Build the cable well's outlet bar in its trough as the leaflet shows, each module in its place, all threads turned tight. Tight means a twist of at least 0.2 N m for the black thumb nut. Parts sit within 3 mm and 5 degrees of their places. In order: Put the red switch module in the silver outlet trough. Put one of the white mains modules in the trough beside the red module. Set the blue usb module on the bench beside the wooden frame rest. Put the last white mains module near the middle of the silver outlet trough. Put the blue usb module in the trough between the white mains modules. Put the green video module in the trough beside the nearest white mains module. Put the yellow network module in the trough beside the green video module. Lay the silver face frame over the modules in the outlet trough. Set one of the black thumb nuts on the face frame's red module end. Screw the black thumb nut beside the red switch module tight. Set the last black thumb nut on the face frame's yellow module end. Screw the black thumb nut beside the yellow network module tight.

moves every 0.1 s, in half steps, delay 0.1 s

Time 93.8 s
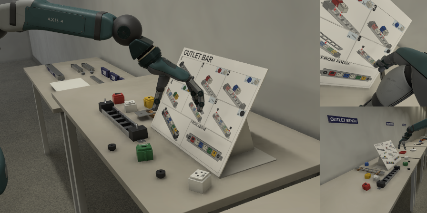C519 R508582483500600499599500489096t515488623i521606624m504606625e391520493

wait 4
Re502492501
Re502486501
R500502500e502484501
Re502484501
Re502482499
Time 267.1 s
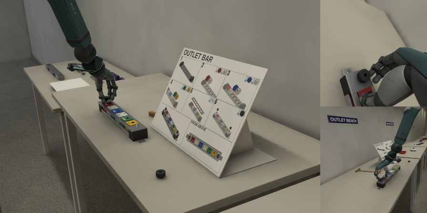C519 R444610604500600500548500588032t516523625i524571625m506569625e411484537

R471500529500492500500i500499500
R458498523500492500500t501501500i500501500
R458498523502492501500t507503500
R455500497502494499500t509507500
R462500460t506509499
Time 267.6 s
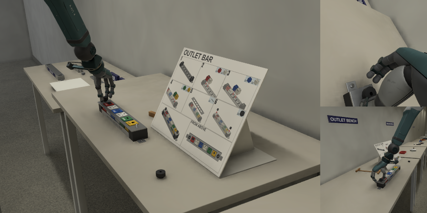C519 R437610611500600500543500591036t514519625i524570626m506570625e407484539

R495498453500502500500t501503499
R532498468500508500500t499500500
R550502473498512501500t498499500
R552502472498512501500m499492499
R547500503i499496499m499494499
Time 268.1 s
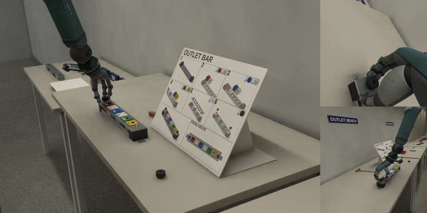C519 R440610603500600500546500589035t516524624i525576626m507572625e410481537

R534502541500502500500i498493499m500499500
R501502548500496500500i499497499
R470502531500492500500i500499500
R458498523501490498500i500501500
R458498523502492499500t508503500
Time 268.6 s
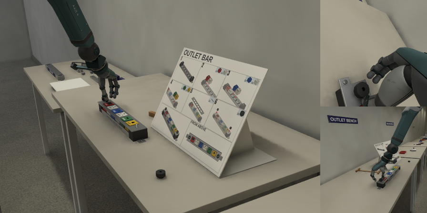C519 R441610609500600499545501589035t508519624i524569625m506570625e409485539

R457498496502494501500t510507500i500501500
R462500460t507509500
R495500453500504500500t501503500
R532498468500508500500t499500500
R550502473500510500500t498499500
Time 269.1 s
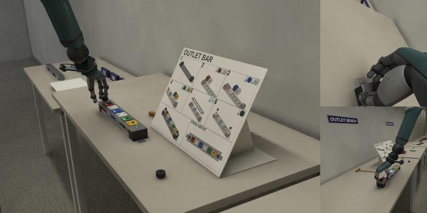C519 R435610605500600500543499590033t517525624i524570625m508576627e408481538

R552502472499510502500m499492498
R547502503499508502500m499494498
R536502542500502500500i499493499m500499500
R501502548500496500500i500497500
R471500529498492499500i500499500
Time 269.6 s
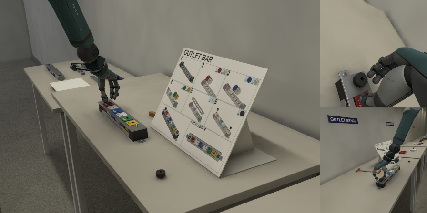C519 R445610608500600500548500588031t516524624i524570625m506569625e411485538

R458498521500492500500i500501500m500501500
R459498528502492501500
R474498526t509507500
R492500514t507510499
R499500502500500500500t504506499
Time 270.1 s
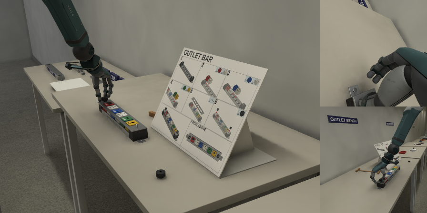C519 R437610613500600500542500591033t516522625i524570625m507570625e407485540

Rt499501500
R495500494t498498500
R481500472500498500500t497498500
R471500448
R496498451500504500500
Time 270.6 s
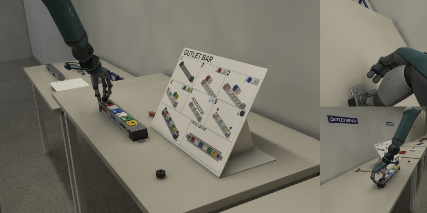C519 R435610609500600500542500591032t516524624i524571625m507570625e406482539

R532500470500508500500
R552502471500510500500
R555502470499510502500m499492498
R545502503i499496500
R531502543i499493499m500499500
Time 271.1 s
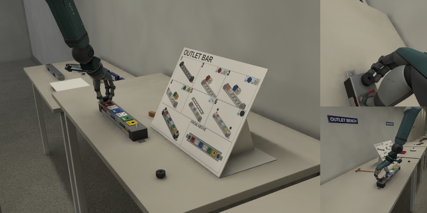C519 R442610602500600500548500588033t515524624i524574626m507570625e411482537

R502502549500496500500i500497500
R473502530500492500500i500499500
R458498521500492500500i500501500m500501500
R456498523500492500500t507503501
R457498498502494499500t509507500
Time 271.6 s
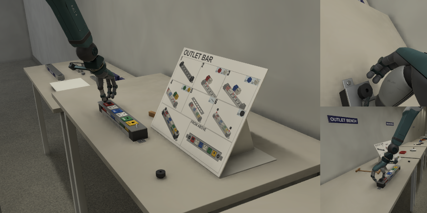C519 R438611611500600499543501590038t511517625i524570625m507570625e408485539

R463500462t507509500
R495500453500504500500t502503500
R530498467499508502500t499500500
R550502471498510501500t498498500
R553502470498510499500m498492499
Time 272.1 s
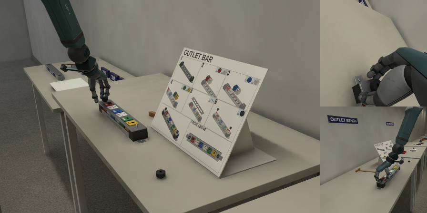C519 R437610604500600500545500589034t516525625i524571625m507576626e409481538

R547502503500506500500i499496500m499494499
R533502543i498493499m500498500
R501502548500496500500i499497500m500501500
R471500529500492500500
R458498521500492500500i500501500m500501500
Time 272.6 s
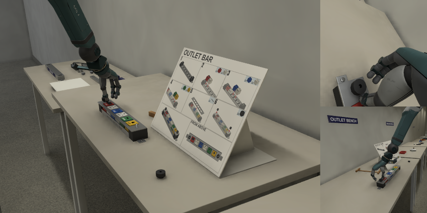C519 R443611609500600500546500589033t511521624i523570625m506570625e410485538

R458498523500492500500t507503500
R455500497t509507500
R462500460t506509499
R495500453502504501500t501503500
R532498468500508500500t499500500
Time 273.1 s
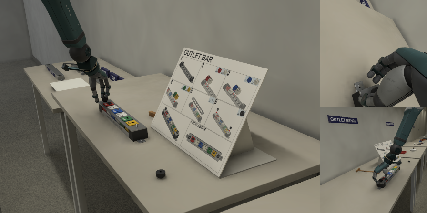C519 R433611606500600500542500591032t517524624i523571625m506571626e407481539

R550502471498510499500t498499500
R553502470498510499500m499492498
R547502503i500496500m500494499
R535502544500502500500i499493499m500499500
R500500550500496500500
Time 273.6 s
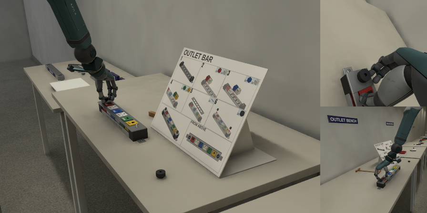C519 R444611604500600500548500588031t515524624i524571626m506569625e411484537

R471500529500494500500i500499500
R458498521500492500500m500501500
R459500528500492500500t507503500i500501500
R474500526t510507500
Rt508510499
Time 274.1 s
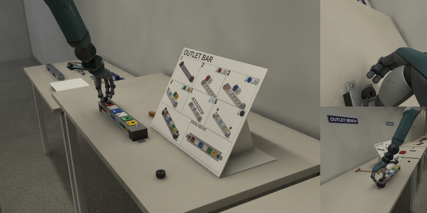C519 R437611612500600499542501591037t513518625i524570625m506570625e407486540

Rt504507499
Rt499501500
Rt497499500
R498500501
R499500502t498498500
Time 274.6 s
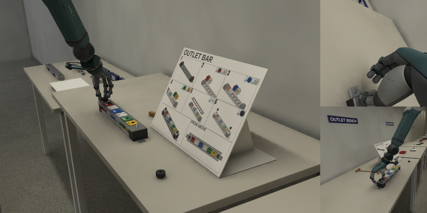C519 R437611613500600499542501591030t516525624i524570625m506570625e407486540

hold
hold
hold
R479500471500498500500
R468500445
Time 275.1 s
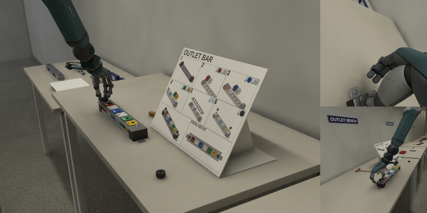C519 R436611611500600499542501591032t515524624i524571625m506570625e407485540

R494498448500502500500
R532500470500508500500
R552502473500512500500
R553502470500512500500m499493498
R545500503m499494499
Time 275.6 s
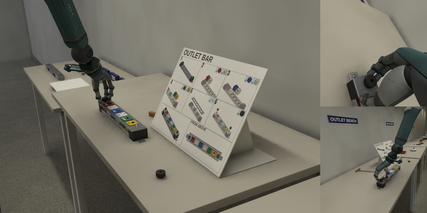C519 R442611602500600500548500588034t515523624i524574626m507570625e410481537

R533500543498500499500i499493500m500499500
R502500551500496500500i500497500
R471502529500494500500i500499500
R458498521500492500500m500501500
R456498523500492500500t508504501i500501500
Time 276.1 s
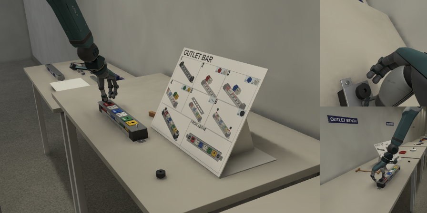C519 R440611610500600499544501590037t508517624i524570625m506570625e409485539

R455500497502494501500t510508500
R464500460t507509500
R495498453500502500500t501502500
R532498468500508500500t498500500
R550502473500510500500t498499500
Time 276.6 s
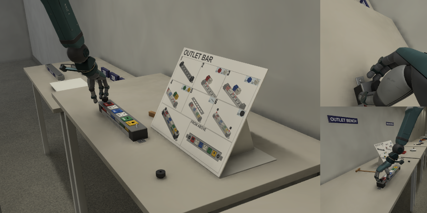C519 R436610605500600500544500590034t517524625i524570625m507577627e408481538

R552502472500512500500t498499500m499493498
R547500503m499494499
R536502542498502501500i498493499m500498500
R501502548498496499500m500500501
R471502529500492500500i500499500m500501500
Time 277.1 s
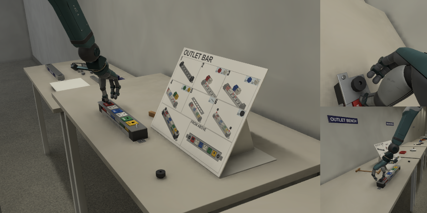C519 R444611609500600499547501588032t513523624i523570625m506569625e411485538

R458498521502492499500
R456498523502492501500t508502500
R453500497500494500500t511507500i500501500
R459500463t510510499
R495498453500504500500t502504499
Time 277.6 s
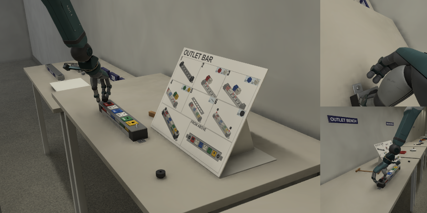C519 R433611608500600499541500591032t517523624i524570625m506570625e406482539

R533498466502508501500t499500500
R552502472500510500500t497499500
R557504469500512500500m498493499
R549500502i499497500m499493499
R536500542498502501500i499493499m500498499
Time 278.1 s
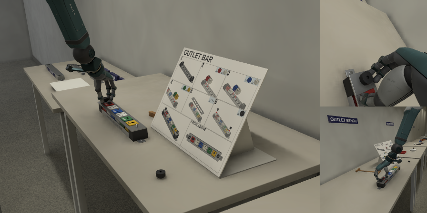C519 R443611603500600500548500588034t516522624i524572626m506570625e411482537

R502500551498496499500i500497500m500501500
R471502527500492500500i500499500
R466496496i500501500
R474496482t508501501
R487496486t508502501
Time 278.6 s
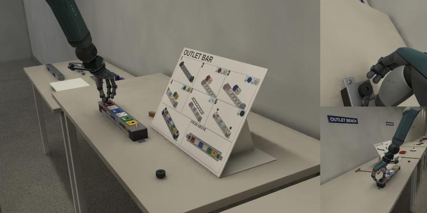C519 R439610607500600500545500589032t514523624i524570625m506570625e409483538

Rt503501500
Rt500501500
Rt499500500
hold
hold
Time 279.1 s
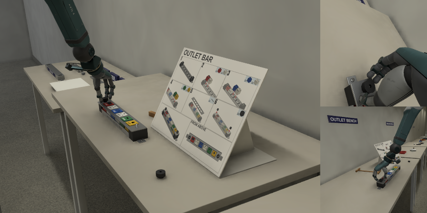C519 R439610607500600500545500589032t516523625i524570625m506570625e409482538

hold
R502500499
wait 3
Rt500499500i500502500m500499500
Rt500492501i499510502m500492496
Rt499479502i496523502m499481479
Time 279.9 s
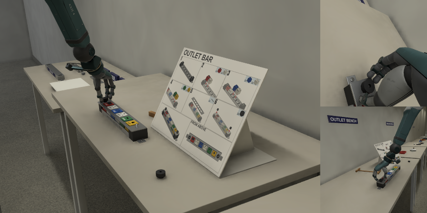C519 R439610606500600500545500589034t515522625i524574626m506568624e409482538

Rt500470499i494529499m500475460
Rt500473497i493524496m500481460
Ri495513496m501492471
hold
Rm500500493
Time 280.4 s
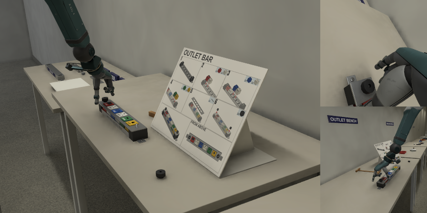C519 R439610606500600500545500589070t515489623i516605624m506544578e409482538

hold
hold
hold
R496502501493472481500t500506501i500494501
R492504500488444461500t500516501i500482502
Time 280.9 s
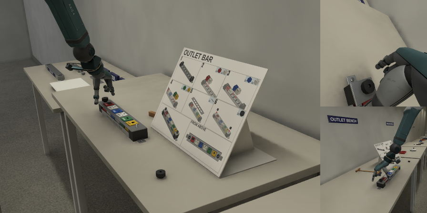C519 R439610606509600497533500594066t515491624i516602624m506544574e409483538

R490504499489434451500t500515501i500483502
R490504497492438450500t500512500i500486500
R492504498497446453500t500512500i500488500
R493504496500456456500t500514500i500489500
R495502496503468468500t500513500i500488500
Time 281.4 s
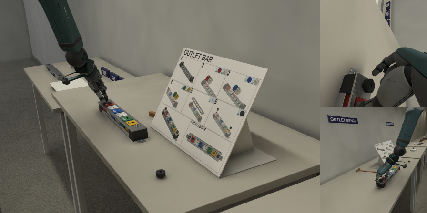C519 R439611606545589506488500599038t517509624i516580625m506544574e406483540

R498504499504480478500t498512500i499495500
Rt499508500i499495500
R498502499501498496500t500501499i500495499
R498500499t502515497i502481496m501500498
R498500499500500500500t503528491i504468489m501500497
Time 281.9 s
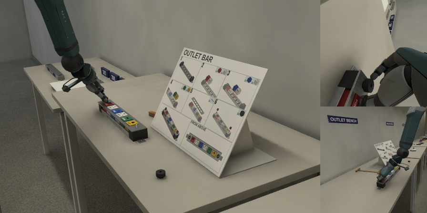C519 R439611606554584512479500598018t515522624i516568624m506543573e405484540

Rt503530491i504470489m500500497
R501500498t500493502i500507502m500500502
Rt501504500i500495499m500500502
Rt501517495i497482494m500500499
Rt503528489i503470487m500500497
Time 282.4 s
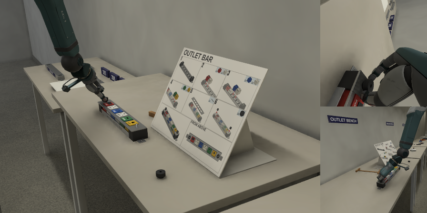C519 R438611606554584512479500598009t515529623i516565625m507543572e405484540

Ri504472488m500500497
Rt503529488i505470487m500500497
Rm500500497
R502498501500508508500t503528489i505470487m500500497
R504498501496520522500m500500497
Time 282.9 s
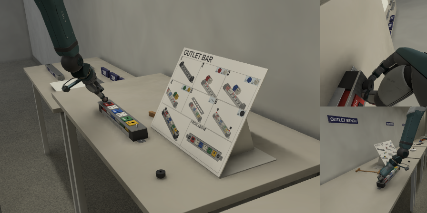C519 R438611606552585511481499598008t515530623i517564625m507543567e405484540

R506498502495528532500
R508498502497532532500t504529488m500500497
R508498500499534531500
R508498500500534529500
R508498500502534528500t507529488m500501499
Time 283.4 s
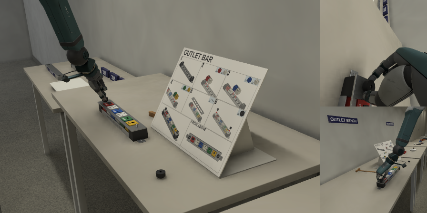C519 R438611607528596498508500600008t512530623i517563625m507544564e407483539

R509498498503534526500
R509498496505534524500
R509498496506532523500t510530488
R509498496508532523500
R509500496508534521500
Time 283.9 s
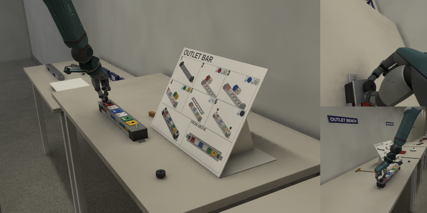C519 R439611607506600498537500593008t510530623i518563625m507544563e408483538

R508500494510534522500
R508500494511534520500
R508500494511532520500t512530488i503472487
R509500492513532518500
R509500490512526516500
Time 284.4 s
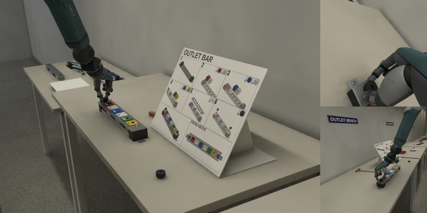C519 R438611607488599511564500577008t512530623i517562625m507544563e409483538

R509500492506516508500
hold
Rt511530488
hold
R501500498500500500500
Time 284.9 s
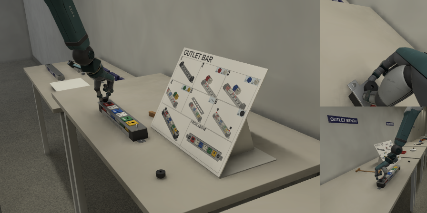C519 R439611607486598513566500575008t513530623i517562625m507544563e410483538

hold
hold
Rt500523489
Rt494512494i505474488
Rt494506498
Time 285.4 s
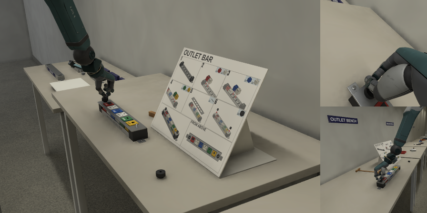C519 R439611609486598513567500575000t525553615i516556623m507544563e410483538

Rt494506498
Rt495508497i505474487m500501500
R501500484t494503499i504479490m500500501
R504502480t492487504i501496498m500500502
R506502481t491473507i499512502m500499506
R504502480t490469507i498516502m500499510
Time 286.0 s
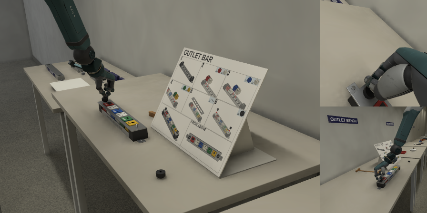C519 R439610608486598513567499575000t526552616i517557624m507544564e410483538

Rt488464508i498516502
Rt485463507i498508501
Rt485465505i499502500
Rt485466504i500499500
R495520488t485467503
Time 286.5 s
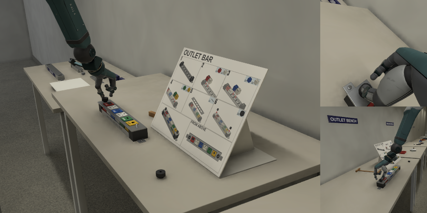C519 R440608608486598514567499574009t520534621i514573626m507543574e410482537

R494520486t485468502
Rt485469502
Rt484469502
R492522485487476486500t484469502
R489522488474446467500t484468501
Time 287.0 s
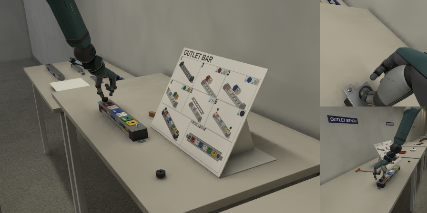C519 R440608608487598514566499575011t518531622i515572626m507543574e410482537

R487522488470426454500t483467501
R488524490475422449500t489478500
R491504504488428449500t507511501
R488500499494436450500t511520501
R490500497497446453500t510518500
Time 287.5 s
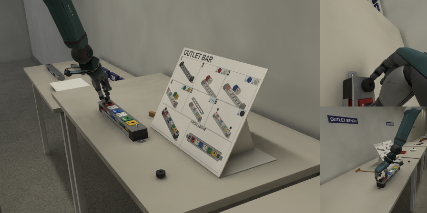C519 R439611606526596498511499599034t508509625i515572626m507543574e407483539

R494502498502456459500t505511499
R494504498503468468500
R495504496502480478500t501502500
R498502499502490486500
R500502500502496494500
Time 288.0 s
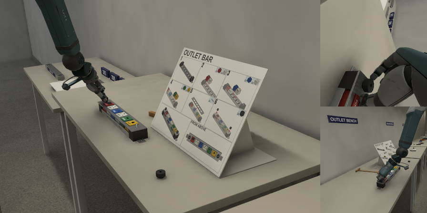C519 R439611606553584511480500598020t515523624i515572626m507543574e405484540

hold
hold
Rt500504500i500492500
hold
Rt500504500i500492500
R500500500499502502500t501504500i500497499
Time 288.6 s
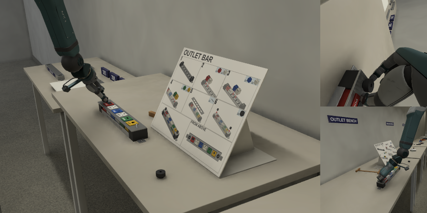C519 R439611606554584511479500598014t514526624i515567627m507543574e405484540

R502498501497512516500t501504500i500497499
R503498503496526528500t501504500
R505498504496532534500t501504500
R506498502499532533500t501505499i501491498
R504498501500532529500t502518494i503479493m500500498
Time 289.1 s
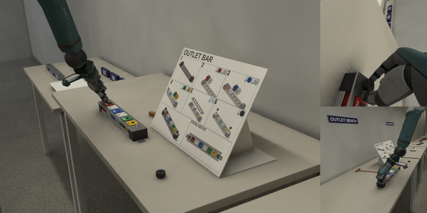C519 R439611606538593501497500600010t514529625i515566626m507544574e407483539

R504498501502532528500t504529488i506468486m500500497
R504498499503534526500t506532486i507466484m500500497
R504498499505534524500m500500497
R505498497506534523500m500500497
R505498497506532523500t511532486m500500497
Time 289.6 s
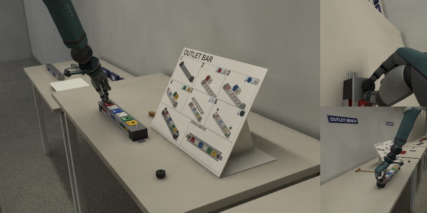C519 R439611607514599497526500597007t509531624i515563625m507544570e408483539

R506498495508532521500m500500497
R506498495510534522500
R506498495511534520500t513532486m500500497
R501500496511532520500
R499500498513532518500t513531487m500500497
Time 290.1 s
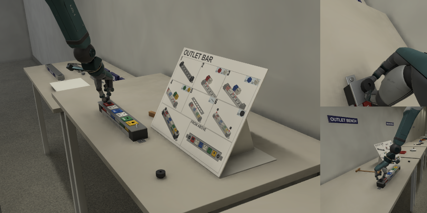C519 R440611606495600504553500585006t509532623i515563625m507544566e410483538

R499500496513530518500
R499500498509518511500
Rt516530487i506468486m500501499
hold
R498500499500500500500t518530487
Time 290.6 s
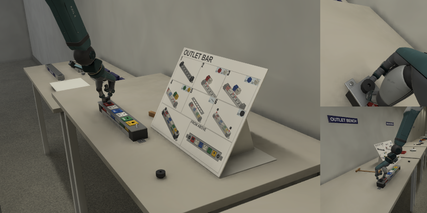C519 R440611606486598513567500575005t507533623i516563626m507545563e410483537

hold
R498500501
Rt518530486
hold
Rt515527489i504473488
Rt507511497i501488496
R496498501t500499500i500501500
R495486503494488492500t500497500i499502500
R495472503488474484500t501495500i500504500
R495460503485464479500t505487501i500511499m500499504
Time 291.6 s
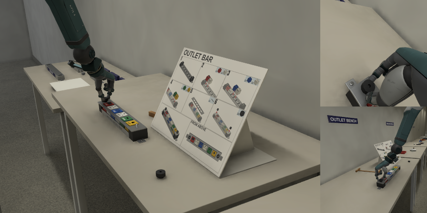C519 R439608606490599508560500580011t507530623i516566626m507545563e409481537

R498460501485464479500t506488501i500510499m500499506
R499474502490476485500t506492501i500506499m499500506
Ri499501500m499500506
Rt502500500m499500505
Rm500499504
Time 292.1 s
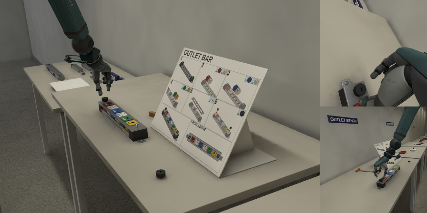C519 R440603606500600500545500589025t514519624i515575625m506544572e408476536

Rt501500500m500500502
R500500500500500500500m500500502
R498500501t501500501
Rt500495502i501507502m500500509
Rt500484502i502517502m499506527
Rt500475500i506525500m498532546
